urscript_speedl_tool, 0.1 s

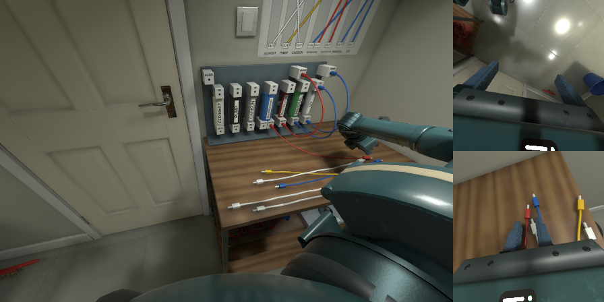R 587 390 510, 73 67 14, 18 1 -98, 27. L -466 250 -72, 0 100 0, -83 1 -55, 110. Base. Head -34 38. Camera 459, 0 61 79, 100 0 0

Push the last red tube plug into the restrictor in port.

speedl(in_tool([-0.019, -0.013, 0.031, -0.02, 0.00, 0.07]), a=5) # right
rq_move(193) # right
speedl(in_tool([0.000, 0.000, 0.000, 0.00, 0.00, 0.00]), a=5) # left
rq_move(0) # left
set_base([0.000, 0.000, 0.00])
set_head([0.00, 0.00])
